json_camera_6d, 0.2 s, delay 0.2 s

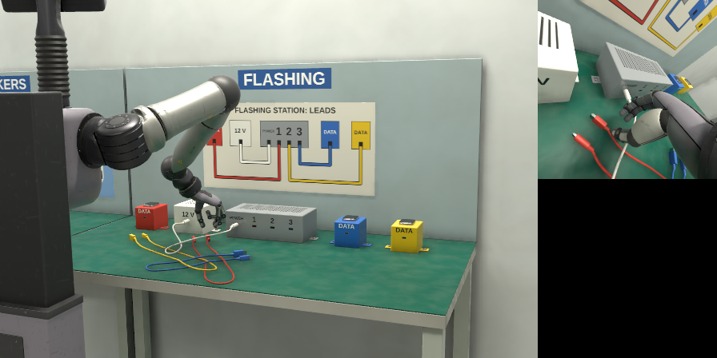R -169 125 1820, -3 94 35, 97 -6 25, 21, tips 13 23 105, 20 56 105, 5 56 105, -8 33 56. Base. Camera 452, -2 -99 -15
{"arm": {"position": [-0.169, 0.125, 1.820], "rotation": [-0.253, -0.343, 0.905, 0.967, -0.060, 0.248], "gripper": 0.021, "thumb": [0.013, 0.023, 0.105], "index": [0.020, 0.056, 0.105], "middle": [0.005, 0.056, 0.105], "ring": [-0.008, 0.033, 0.056]}, "base": [0.000, 0.000, 0.000]}

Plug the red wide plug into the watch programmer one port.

{"arm": {"position": [-0.172, 0.155, 1.845], "rotation": [-0.241, -0.350, 0.905, 0.970, -0.052, 0.238], "gripper": 0.021, "thumb": [0.013, 0.022, 0.105], "index": [0.020, 0.056, 0.105], "middle": [0.005, 0.057, 0.105], "ring": [-0.008, 0.034, 0.056]}, "base": [0.000, 0.000, 0.000]}
